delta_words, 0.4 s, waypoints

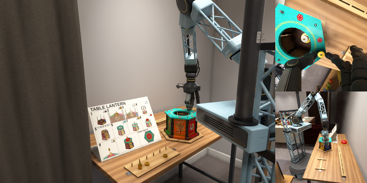R 360 397 1299, 0 100 0, 54 0 84, 24, tips 0 -24 176, 30 99 175, 0 23 178, -30 95 177. Base. Camera 1377, 0 21 98, 100 2 0

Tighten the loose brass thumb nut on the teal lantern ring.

R right 0 ccw 49 open 8t500496500i500524484m500503500r500526485 B500500500
